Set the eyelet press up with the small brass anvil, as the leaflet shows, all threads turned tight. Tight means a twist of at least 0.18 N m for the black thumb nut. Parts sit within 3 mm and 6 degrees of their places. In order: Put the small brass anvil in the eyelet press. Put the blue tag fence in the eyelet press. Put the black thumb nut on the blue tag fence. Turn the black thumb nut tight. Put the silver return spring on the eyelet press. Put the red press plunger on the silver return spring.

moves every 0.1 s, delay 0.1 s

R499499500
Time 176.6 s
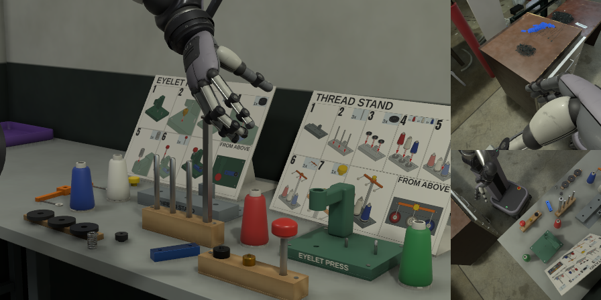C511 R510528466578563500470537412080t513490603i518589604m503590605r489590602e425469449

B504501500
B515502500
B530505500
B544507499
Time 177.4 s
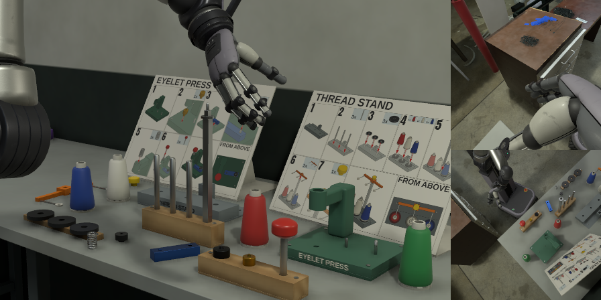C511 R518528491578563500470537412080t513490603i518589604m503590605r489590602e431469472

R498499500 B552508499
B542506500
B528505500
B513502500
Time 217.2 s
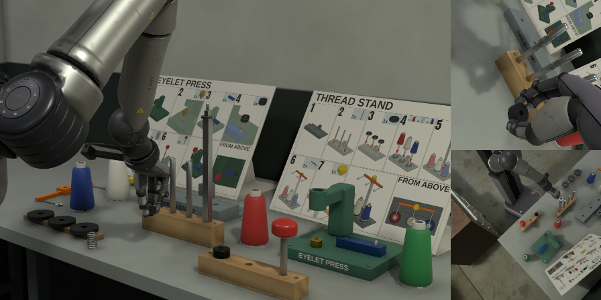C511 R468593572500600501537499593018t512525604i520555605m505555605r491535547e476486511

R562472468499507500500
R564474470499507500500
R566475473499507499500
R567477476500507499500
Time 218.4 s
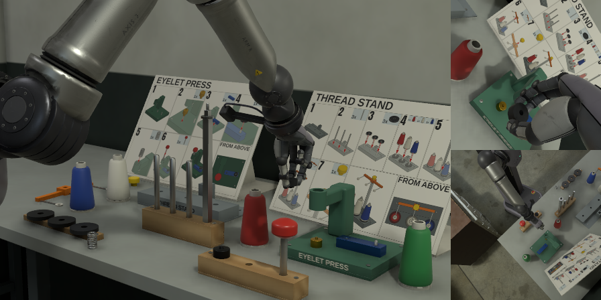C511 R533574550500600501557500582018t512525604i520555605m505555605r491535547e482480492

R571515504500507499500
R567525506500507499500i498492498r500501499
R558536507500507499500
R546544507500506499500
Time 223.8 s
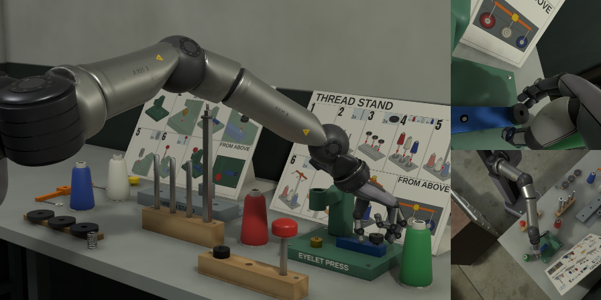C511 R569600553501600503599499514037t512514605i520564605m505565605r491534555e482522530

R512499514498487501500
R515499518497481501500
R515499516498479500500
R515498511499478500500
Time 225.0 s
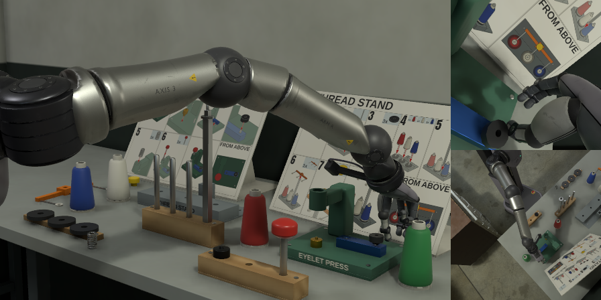C511 R578600555500600500575500566030t511522603i520564605m505565605r491534555e499524513

R479499502t501496501
R482499509t504497501
R486499514t506499501
R494498518t507500500
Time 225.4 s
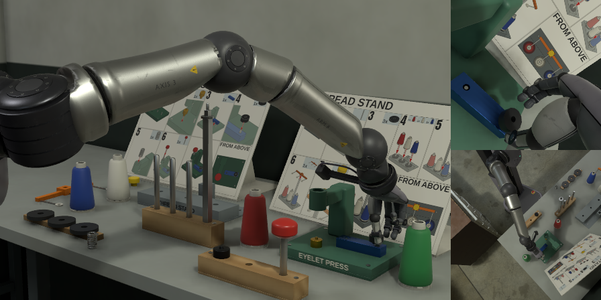C511 R572600554500600500567500574039t507513604i520564605m505565605r491534555e499518510

R501499519t508503500
R510499516t507506500
R515499510t504509500
R517499501t500510499
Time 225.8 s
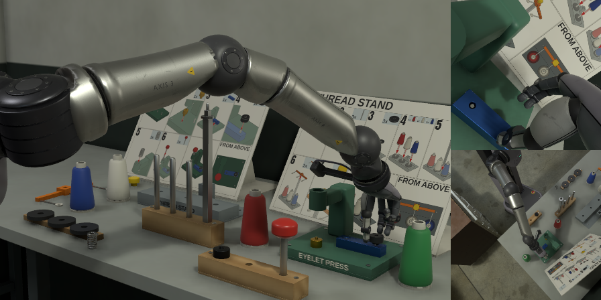C511 R571600560500600500567500574044t516507605i520564605m505565605r491534555e498521513

R517499492t497509499
R512499485t495507499
R506500480t493502500
R497501479t492498500
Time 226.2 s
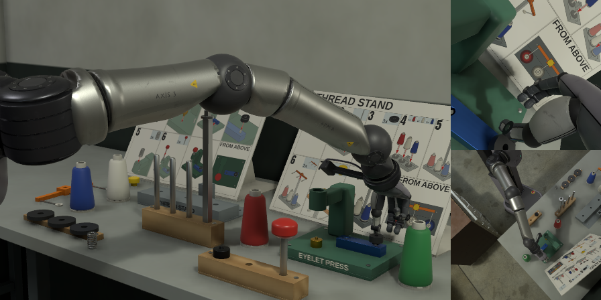C511 R576600560500600501567500574032t520520604i520564605m505565605r491534555e500528512

R489501482t492493501
R482501489t494489501
R479500497t497486502
R483500501t500487502
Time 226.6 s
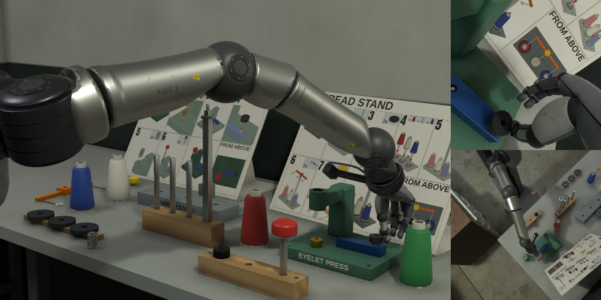C511 R575600554500600501567500574029t509523603i520564605m505565605r491534555e500521510

Rt504490501
Rt506494501
R498499500t505501500
Rt503504500
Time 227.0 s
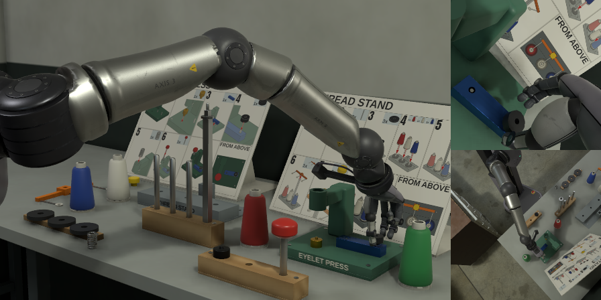C511 R571600555500600501567500574042t510509605i520564605m505565605r491534555e499518510

Rt501505500
R497499503
R495499509t500504500
R496499514t501504500
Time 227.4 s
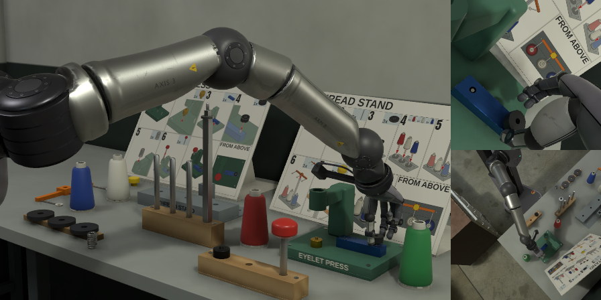C511 R571600555500600500567500574040t512511605i520564605m505565605r491534555e499518510

R500499518t502505500
R507499517t503507500
R514499513t502508499
R518499505t500510499
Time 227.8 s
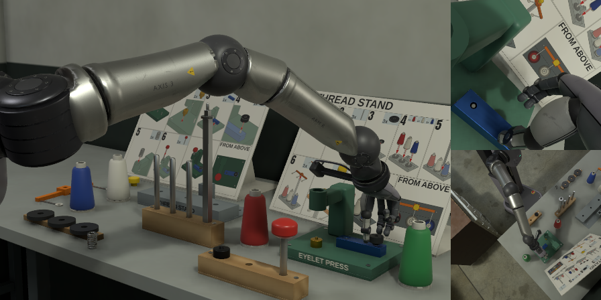C511 R571600560499600500567500574042t515509605i520564605m505565605r491534555e498521513

R519499496t498509499
R515499488t495506499
R509500481t494502499
R501500479t493498500
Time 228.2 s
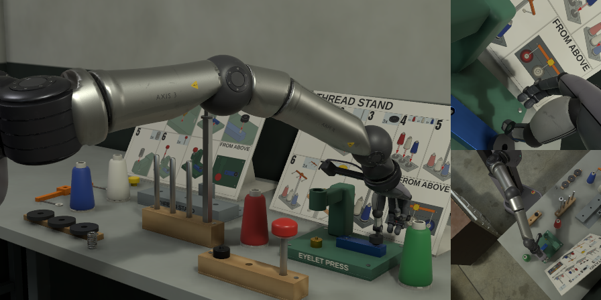C511 R576600560499600501567500574030t517521603i520564605m505565605r491534555e500528513

R493500481t494494501
R485500486t495491501e497476498
R480500494t498489502e494477501
R480499502t501489501e493483505
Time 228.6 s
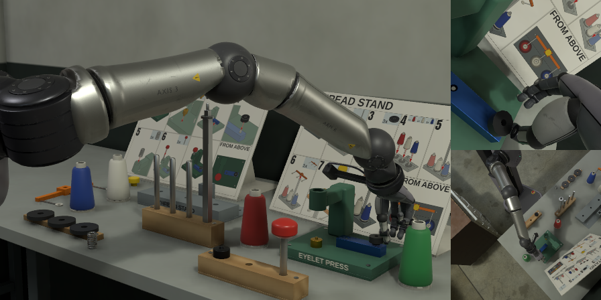C511 R575600555500600501567500574031t508521603i520564605m505565605r491534555e501523510

R482499510t504491501e493490507
R489499516t507494501e494501510
R497499519t508498501e496512511
R506499518t508502501e499521509
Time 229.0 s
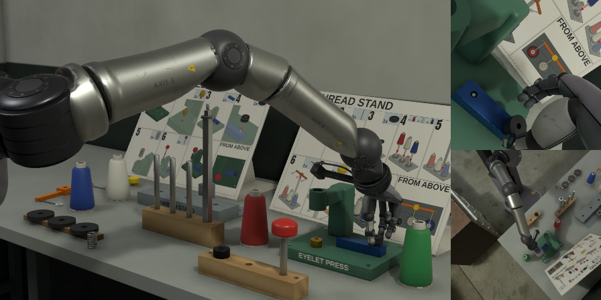C511 R571600557500600500567500574044t508507604i520564605m505565605r491534555e498519512

R513499513t506506500
R517499505t504509500
R517500496t500511500
R515499488t496511500
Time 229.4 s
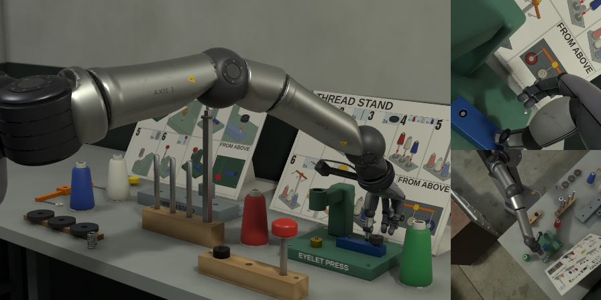C511 R574600561499600500567500574044t520508605i520564605m505565605r491534555e498525514

R510500481t494508500
R502500479t492503500
R494501479t490497500
R486501484t490492500
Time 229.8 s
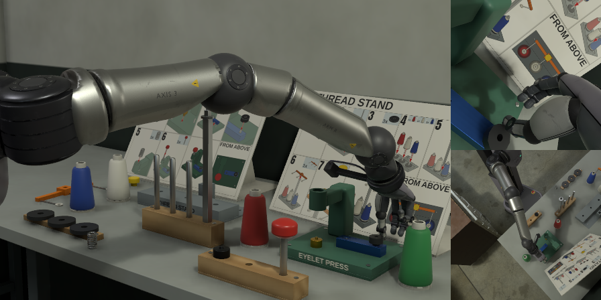C511 R577600558500600501567500574027t519524604i520564605m505565605r491534555e500527512

R480501492t492487501
R477501503t501493502i500499500
R477500514t504501501i500497500m500498500r500500499
R476499512t508510499i500495499m500495499r500500498
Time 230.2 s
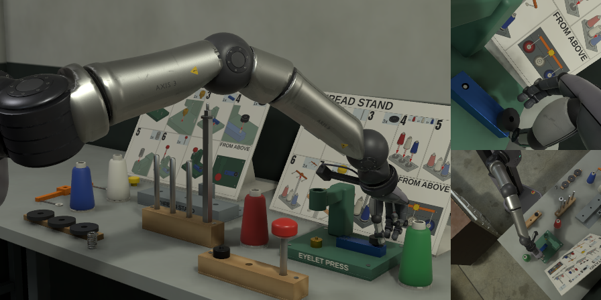C511 R573600554500600500567500574033t504518603i520564605m505565605r491534555e500519510

R471499499t510518497i499493499m500494499r500500497
R477499487
R493499480t505515497m500497500r500500498
R508499477t501489502i501503501m500501501r500500503
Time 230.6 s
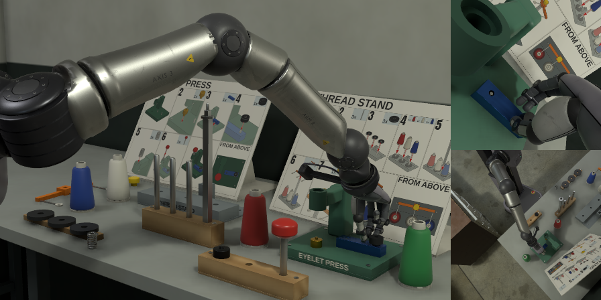C511 R565600554500600501567500574013t512532602i519557605m505560604r491534552e498513509

R517500475
R524501481
R529501498m499493499
R521500513i498494499
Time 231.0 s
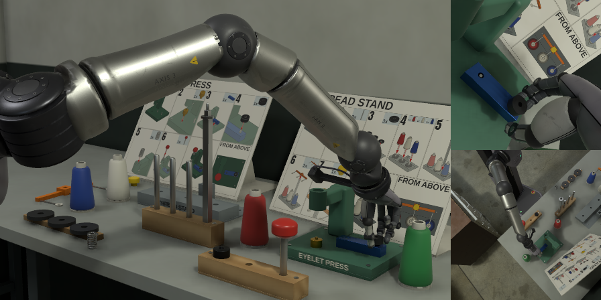C511 R570600549500600501567500575031t513520604i521565606m505562605r491534555e501513505

R503499522i499496499m500499500
R489499520i500499500
Rm500501500
R491498506500500500500
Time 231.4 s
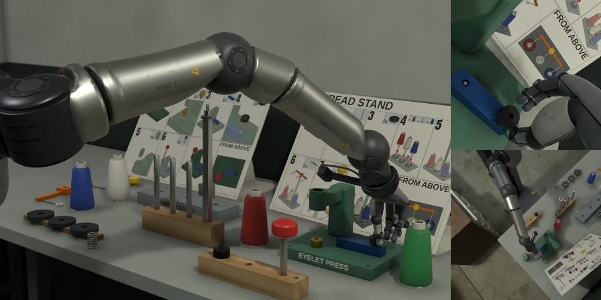C511 R573601554500600500567500574030t508517604i520560605m505559605r491534555e500519509

Rt506502501
Rt507503501
Rt509504501
Rt509506500
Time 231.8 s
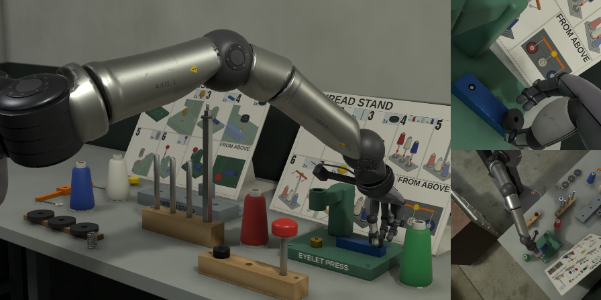C511 R572601554500600500567500574033t508514605i520560606m505560605r491534555e499518510

Rt508508499
Rt507509499
R495499508t506510499e496501507
R490499516t505510498
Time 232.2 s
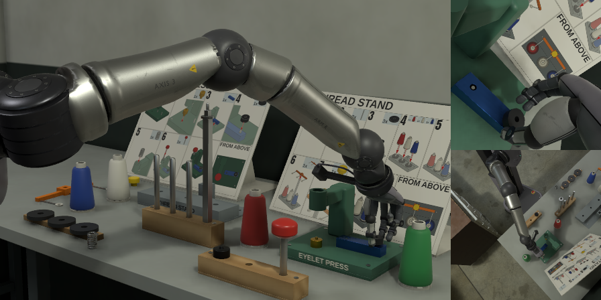C511 R571601554500600500567501574033t514514605i520560606m505560605r491534555e499518510

R481499509t504511498
R475499493t502512498
R481499479t498505499
R496498475t496497501
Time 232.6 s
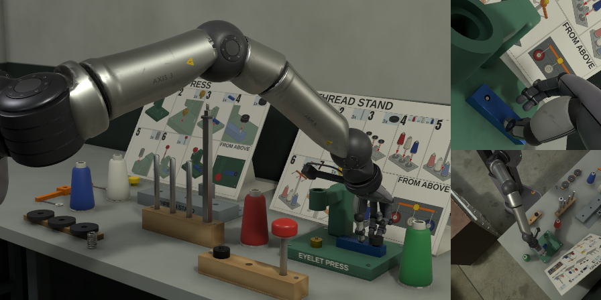C511 R566601556500600500567500574023t518524603i520560606m505560605r491534555e498515512

R510499477t496494501
R518500476t497495501
R524500486m499492499
R529500501m499491498
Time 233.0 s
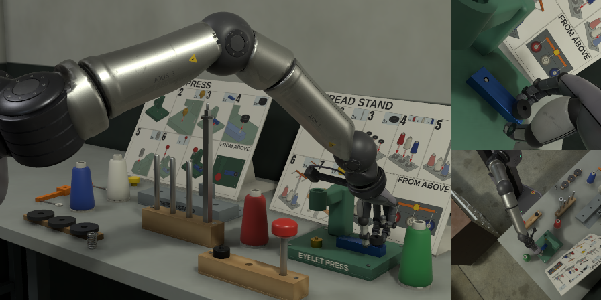C511 R568600550499600501566500575032t513519604i522564606m506565606r491534555e500512506

R519500514i497493499m500495499
R500499523i499497499m500500499
R484499525m500502501
R478498523i500501500
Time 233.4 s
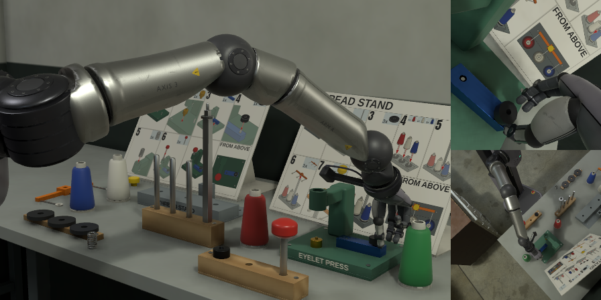C511 R574601553500600500567501574028t511518605i520559605m505559605r491534555e500520509

R474498512t505501500
R469498496t509503501
R478497485t511507500e500473483
R496499478t504503500e505488484
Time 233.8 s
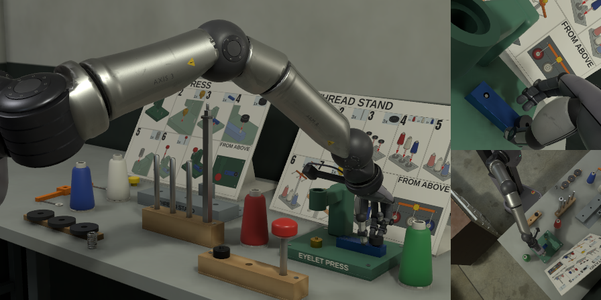C511 R566601556500600500567500574030t511517605i520560605m505560606r491534555e498515511

R511500477t501501500e507502489
R519500475m500496499
R524500485m499493498
R530500500t499500500m499491497
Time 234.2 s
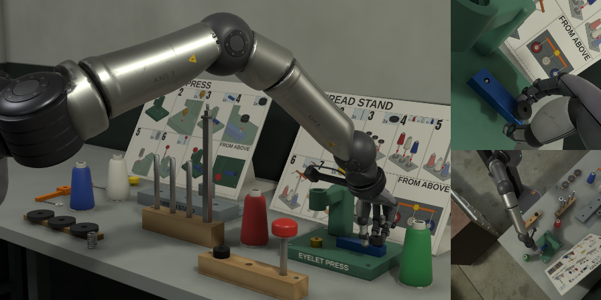C511 R568600551499600501566500575033t514519605i522563606m506566607r491534555e500512506

R520500513i498494500
R500500522m500499500
R485499516i500499500m500502501
R481498504
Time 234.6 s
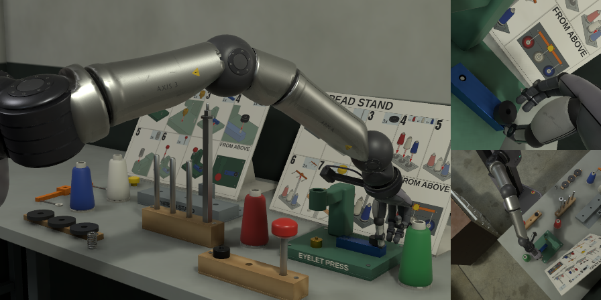C511 R574601553499600500567501574028t511518605i520559606m505559605r491534555e500520509

R485498498
R490498497t506501500
hold
Rt501503500i500498500m500499500
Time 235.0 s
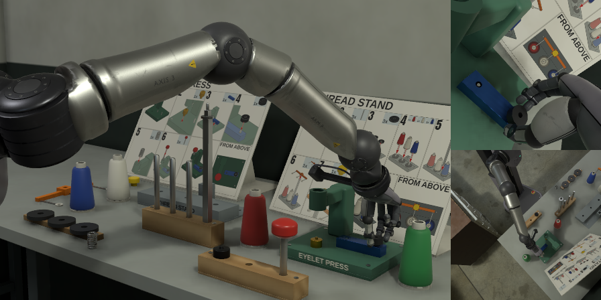C511 R570601553500600500567500574029t513519605i520560605m505560605r491534555e499516509

Rt499505500i500495500m500495500
Ri500495500
Rt499505500i500495500m500495500
R499499500t500499500i500499500
